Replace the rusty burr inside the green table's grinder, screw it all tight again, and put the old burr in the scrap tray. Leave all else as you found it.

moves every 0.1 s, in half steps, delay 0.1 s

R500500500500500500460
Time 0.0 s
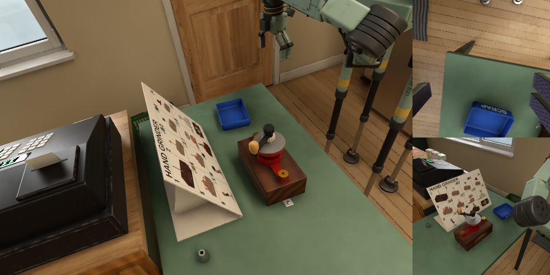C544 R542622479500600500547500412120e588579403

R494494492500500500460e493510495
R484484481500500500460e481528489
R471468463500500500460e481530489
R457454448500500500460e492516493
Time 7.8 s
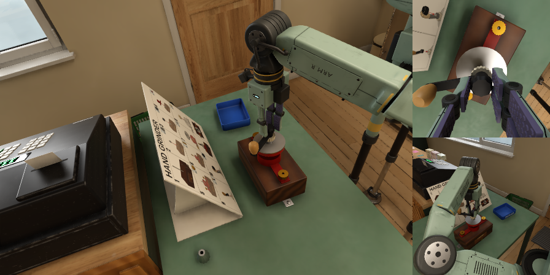C544 R522618376500600500566500575028e589584322

R500500500500378500500e497504499
R500500500500376500500e500500500
R500500500500378500500e502498499
R500500500500374500500e502500499
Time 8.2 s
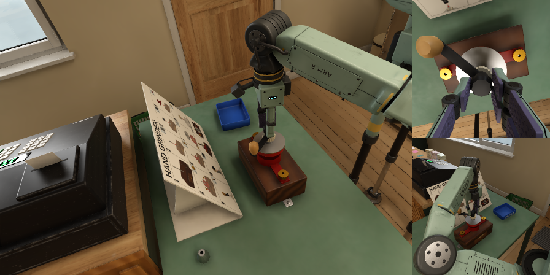C544 R522618376500600500484500599028e589584322

R500500500500374500500e499502498
R500500500500374500500e497506499
R500500500500378500500e503498501
R500500500500378500500e505494502
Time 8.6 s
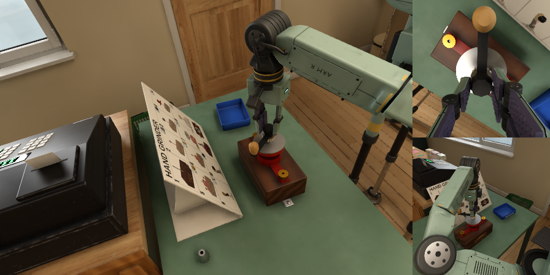C544 R522618376500600500413500549028e588584322

R500500500500388500500e503496501
R500500500500412500500e502500499
R502500499500442500500
R502500499500470500500
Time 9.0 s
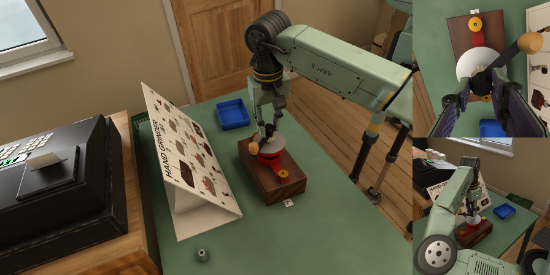C544 R522618376500600500402500479028e589583323

hold
hold
R500500500500502500514
R502500499500502500512
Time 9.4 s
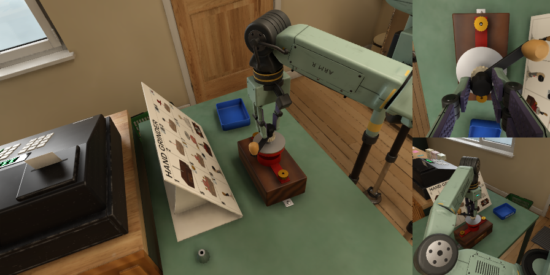C544 R522618376500600500404500471028e590582323

hold
hold
R498500501500508500500
R498500501500548500500e479528490
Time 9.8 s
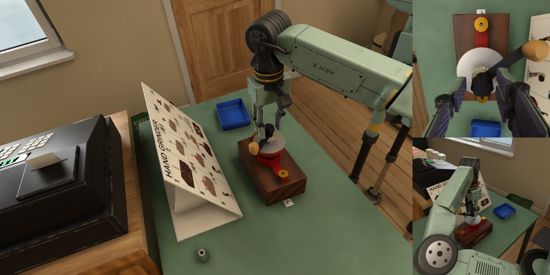C544 R522618376500600500404500472040e590582323

R500500500500594500500
R500500500500618500500
R500500500500624500500e471540492
R500500500500622500500e483524497
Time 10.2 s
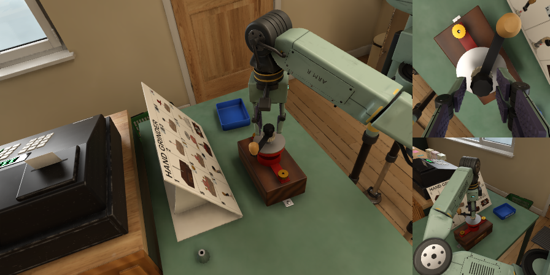C544 R522618376500600500407500537040e585590321

R499500498498624501500e495510498
R500500500498624501500e500500500
R500500500500624500500e500500500
R500500500500622500500e502500499
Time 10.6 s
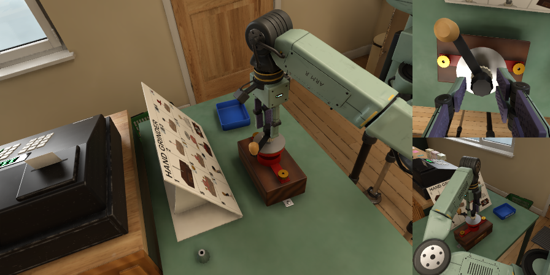C544 R522618376500600500470500596040e582593320

R500500500500624500500e503496501
R500500500500622500500e505492502
R498500501500626500500e500500500
R498500501500624500500e496504500
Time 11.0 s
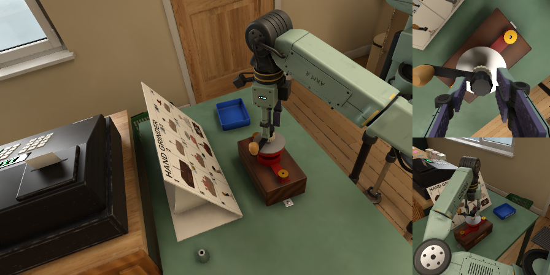C544 R522618376500600500556500583040e583592320

R498500501500622500500e500500500
R500500500500624500500e500500500
R500500500500622500500e497504499
R501500502500624500500e499502498
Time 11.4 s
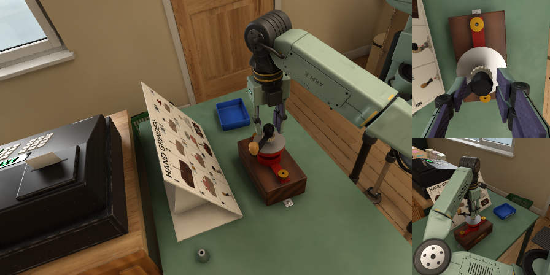C544 R521618376500600500600500508040e582593320

R501500502500622500500e502498499
R500500500500622500500e504494500
R500500500500624500500e502500499
R500500500500624500500e503498501
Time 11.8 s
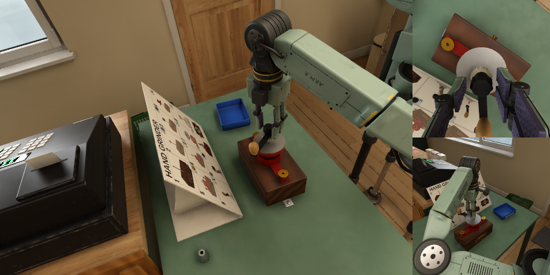C544 R521618376500600500568500427040e582593320

R500500500500622500500e503498501
R500500500500622500500e495508498
R500500500501616502500
R500500500500574500500
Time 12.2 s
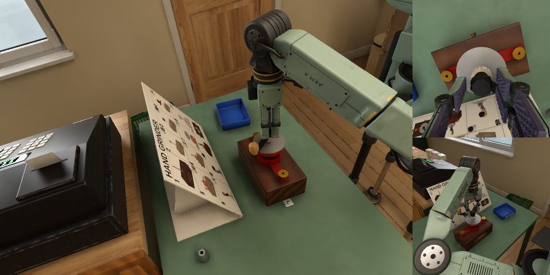C544 R521618376500600500487500401040e582593320

R500502500498526501500
hold
R501500502500500500500
R500500500500500500460
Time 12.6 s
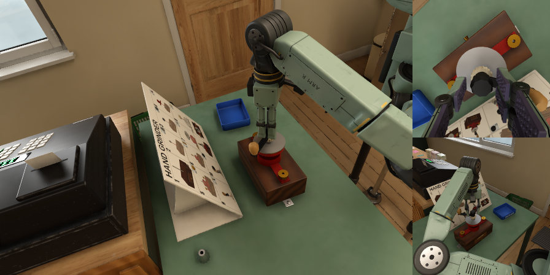C544 R522618377500600500466500406040e580597320

hold
hold
hold
hold
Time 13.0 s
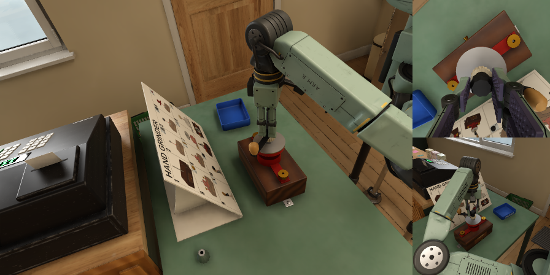C544 R522618376500600500466500406029e580597320

hold
hold
hold
R500500500502492499500
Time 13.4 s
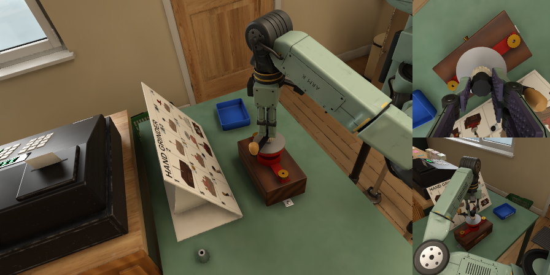C544 R522618376500600500466500406028e580597320

R500500500502450499500
R500500500502406499500e532454506
R500500500502382499500
R500500500502376499500
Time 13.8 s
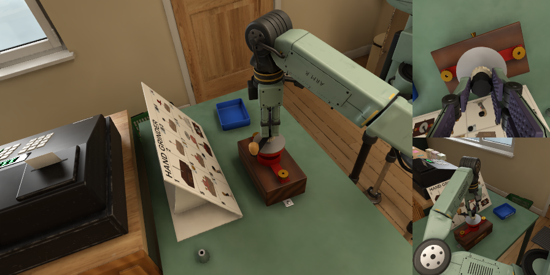C544 R522618376500600500511500401028e583592320

R500500500500378500500e525464510
R500500500500378500500e509486505
R500498500500378500500e505494502
R500498500500376500500e503498501
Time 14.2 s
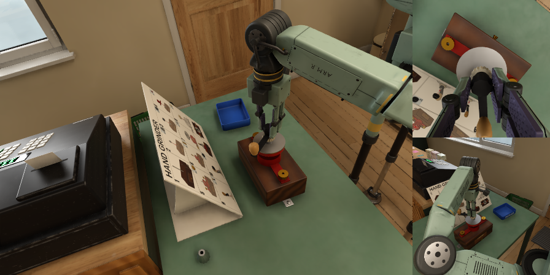C544 R521618376500600500584500445028e588584322

R500498500500376500500e499504498
R500498500500374500500e498504496
R500500500500376500500e504494500
R500500500501376502500e505494502
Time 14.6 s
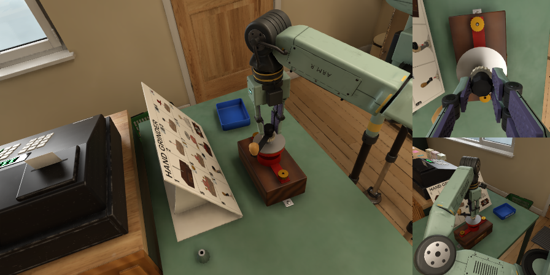C544 R521618376500600500595500532028e588584322

R500500500501378502500e502502499
R502500499500376500500e501504497
R502500499500376500500e499502498
R502500499500374500500e504496500
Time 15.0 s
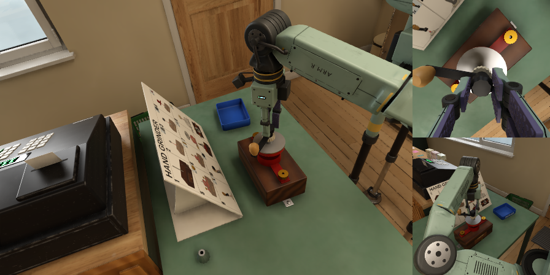C544 R521618376500600500536500593028e589584322

R502500499500376500500e503498501
R502500499500376500500e499504498
R502500499500374500500e499502498
R502500499500378500500e502500499
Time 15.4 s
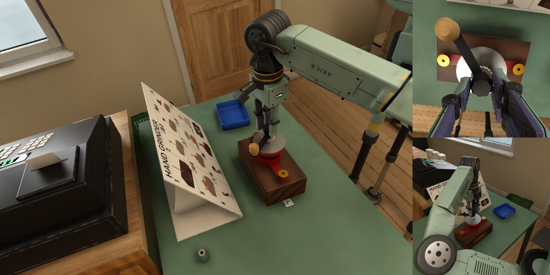C544 R522618376500600500449500586028e589584323

R501500502500376500500e503498501
R501498502500378500500e500500500
R501498502500378500500e498504496
R500498500500388500500e504496500
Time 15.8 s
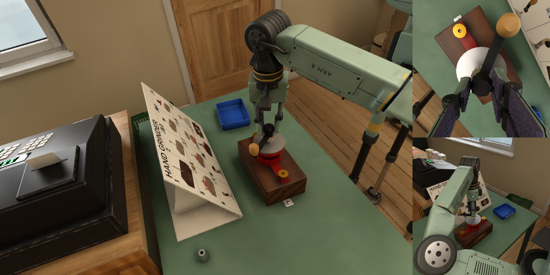C544 R522618376500600500401500515028e589583323

R500500500500426500500
R500500500500470500500
hold
hold
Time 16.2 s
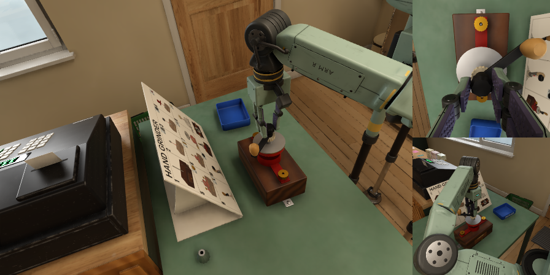C544 R522618376500600500404500471028e590582323

R500500500500500500514
R500500500500500500512
hold
hold
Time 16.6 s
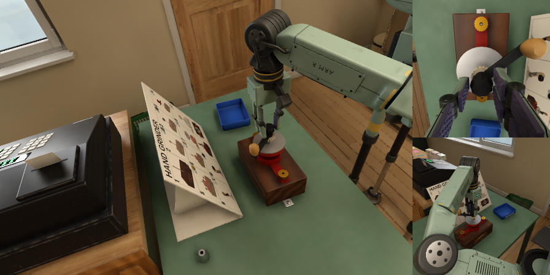C544 R522618376500600500404500471036e590582323

R500500500500508500500
R500500500500550500500
R500500500500594500500
R500500500500618500500e459560485
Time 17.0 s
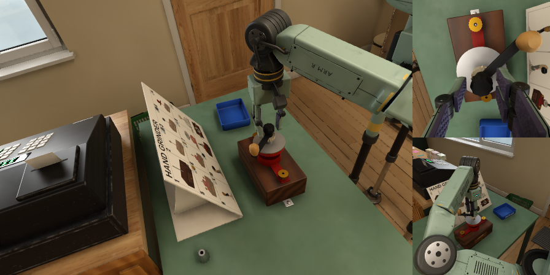C544 R522618376500600500400500495040e589584322

R500500500500620500500e471544490
R500500500500622500500e485522496
R499500498498624501500e496506500
R500500500498626501500e500500500
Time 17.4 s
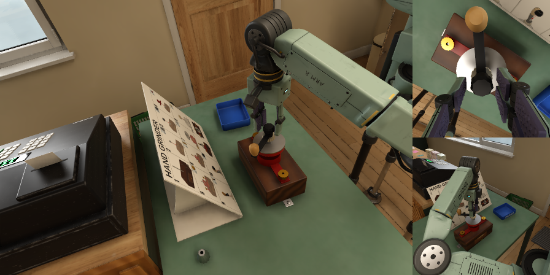C544 R522618376500600500431500573040e583592320

R500500500500626500500e499502498
R500500500500622500500e497504499
R500500500500622500500e500500500
R500500500500622500500e505492502
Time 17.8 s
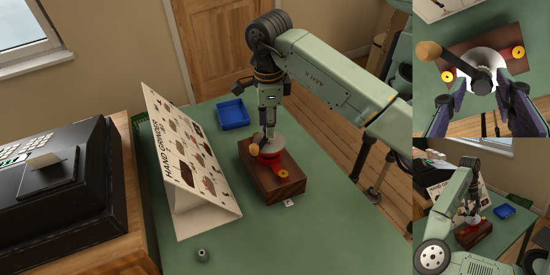C544 R522618376500600500514500599040e582593320

R500500500500626500500e503496501
R498500501500624500500e497504499
R498500501500626500500e500500500
R500500500500624500500e502498499
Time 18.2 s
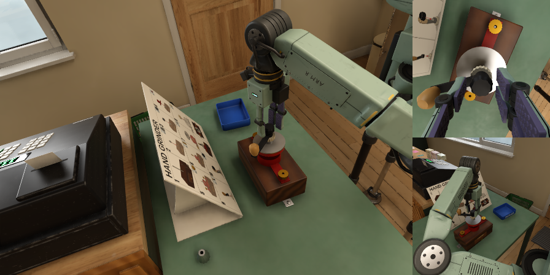C544 R521618376500600500586500550040e582593320

R500500500500622500500e499504498
R500500500500626500500e499504498
R500500500500626500500e500500500
R501500502500622500500e499504498
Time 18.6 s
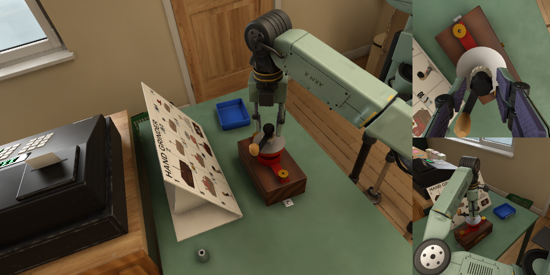C544 R521618376500600500593500464040e582593320

R501500502500622500500e500500500
R500500500500626500500e504496500
R500500500500624500500e505492502
R500500500500624500500e496506500
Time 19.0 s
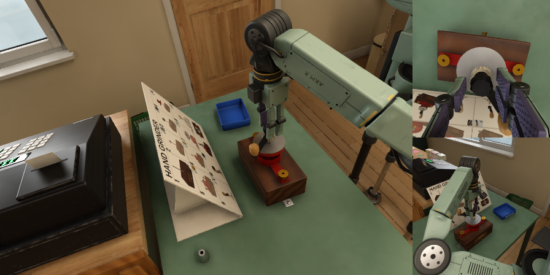C544 R522618376500600500531500405040e582593320

R500500500500614500500
R500500500500574500500
hold
R500500500498504501500
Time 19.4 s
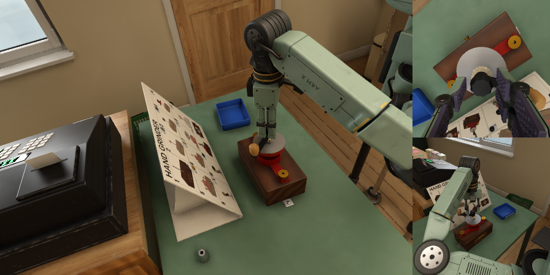C544 R521618376501600500467501406040e580597320

hold
R500500500500500500460
hold
hold
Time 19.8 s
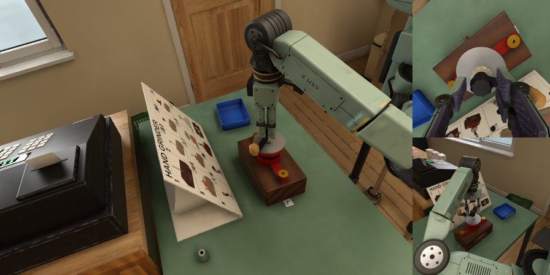C544 R522618376500600500466500406039e579597320

hold
hold
hold
hold
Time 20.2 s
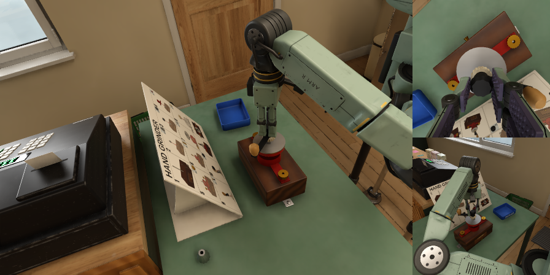C544 R522618376500600500466500406029e579597320

hold
R500500500500492500500
R500500500500452500500
R500500500500406500500e533454504
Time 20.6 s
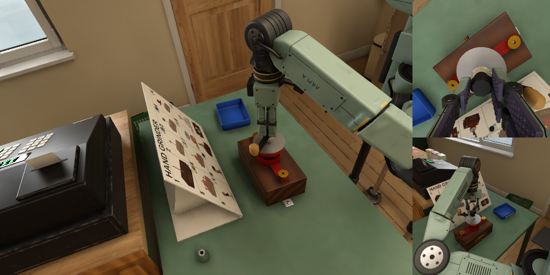C544 R522618376500600500472500404028e580596320

R500500500500382500500
R500500500500378500500
R500500500500376500500e528460511
R500500500500376500500e512484505
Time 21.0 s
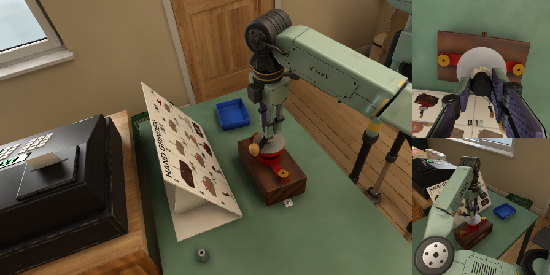C544 R522618376500600500551500414028e587586321

R500500500500374500500e506492504
R499500498500376500500e503498501
R499500498500374500500e499502498
R499500498500374500500e499504498
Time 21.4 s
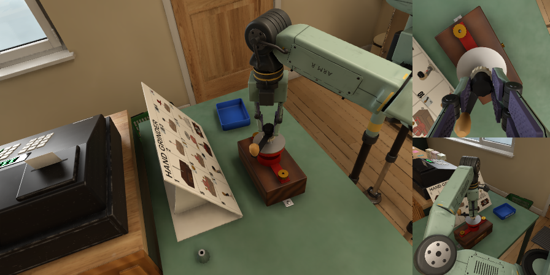C544 R521617376500600500599500487028e589584323

R500500500500376500500e499502498
R502500499500376500500e503498501
R502500499500378500500e502498499
R502500499500376500500e499504498
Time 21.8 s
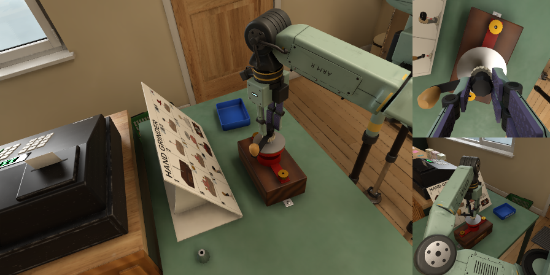C544 R521617376500600500572500569028e588584322

R502500499500378500500e501502497
R502500499500378500500e507494501
R502500499500376500500e505494502
R502500499500374500500e499504498
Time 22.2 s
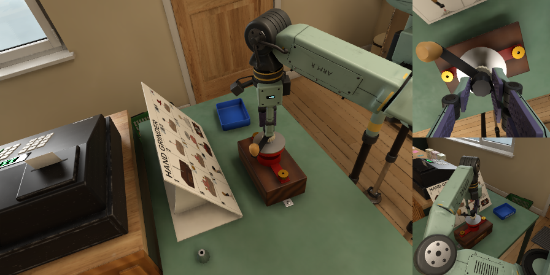C544 R521617376500600500492500600028e589583322

R503500501500376500500e501502497
R503500501500378500500e502500499
R503500501500378500500e504496500
R503500501500376500500e502500499
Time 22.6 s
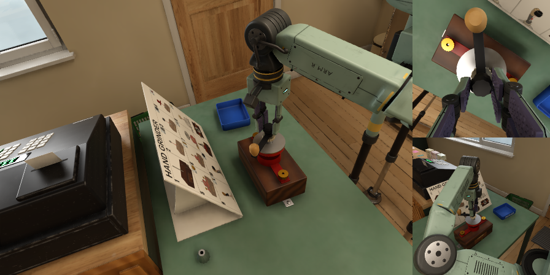C544 R522617376500600500417500556028e589583323

R501500502500378500500e499504498
R501500502500386500500e505496502
R501500502500428500500
R501500502500472500500
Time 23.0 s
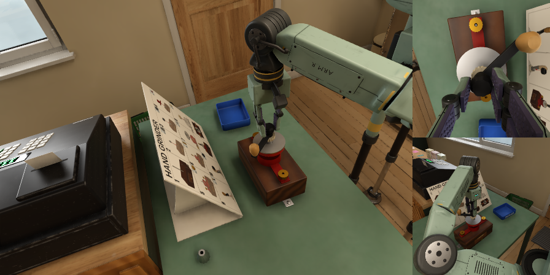C544 R522617376500600500403500476028e589583323

hold
hold
R501500502500502500515
R501500502500502500512
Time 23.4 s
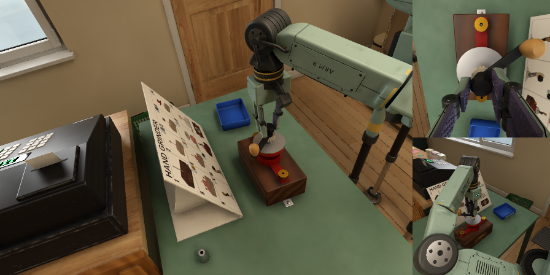C544 R522617376500600500404500471028e590582323

hold
hold
R499500498500508500500
R499500498500548500500
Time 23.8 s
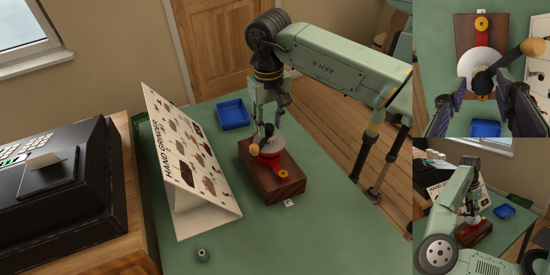C544 R522617377500600500404500472040e590582323

R500500500500594500500
R500502500500618500500e458562483
R500502500500620500500e463552489
R499500498500624500500e482526495
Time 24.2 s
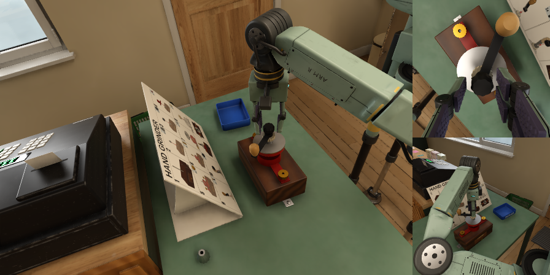C544 R522617376500600500407500536040e585589321

R499500498500626500500e498500501
R500500500498624501500e503494501
R500500500498622501500e500500500
R500500500500622500500e497504499
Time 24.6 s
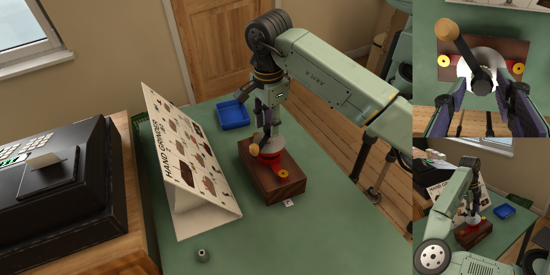C544 R522617376500600500470500596040e583592320

R500500500500624500500e500500500
R498500501500622500500e500500500
R498500501500626500500e501498502
R498500501500624500500e500500500
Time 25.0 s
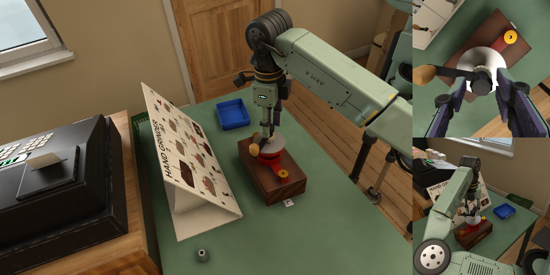C544 R521617376500600500556500583040e582593320

R500500500500624500500e503496501
R500500500500622500500e502498499
R500500500500626500500e497504499
R500500500500624500500e498500501
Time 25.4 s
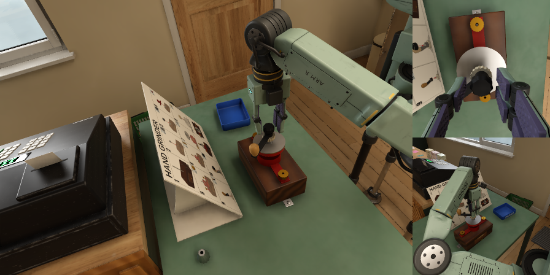C544 R521617376500600500600500509040e583592320

R501500502500624500500e501498502
R501500502500622500500e497504499
R500500500500624500500e497504499
R500500500498626501500e502498499
